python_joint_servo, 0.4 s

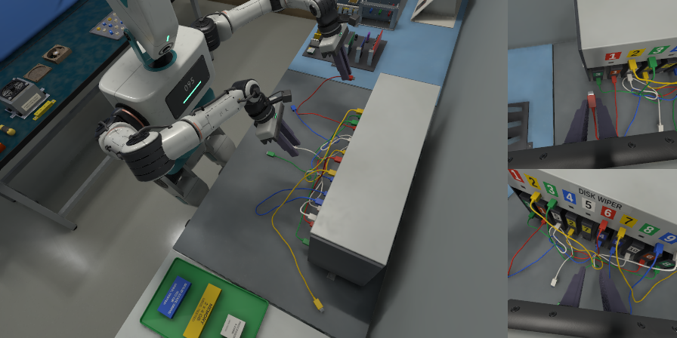R joints 121 17 -108 107 89 -65 75, 490 8 197, 46 13 -88, 28 -96 0, 30. L joints 89 65 -69 103 79 -92 37, 534 354 213, 40 1 -92, 2 -100 0, 16. Torso joints 317. Base. Camera 712 -481 968, -33 41 -85, 88 46 -13
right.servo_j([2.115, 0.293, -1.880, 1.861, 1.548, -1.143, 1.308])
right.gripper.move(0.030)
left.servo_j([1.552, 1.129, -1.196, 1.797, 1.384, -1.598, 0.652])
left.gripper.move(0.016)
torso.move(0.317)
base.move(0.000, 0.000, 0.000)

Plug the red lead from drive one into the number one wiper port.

right.servo_j([2.068, 0.279, -1.817, 1.948, 1.626, -1.127, 1.125])
left.servo_j([1.537, 0.927, -1.249, 1.689, 1.293, -1.551, 0.719])
left.gripper.move(0.000)
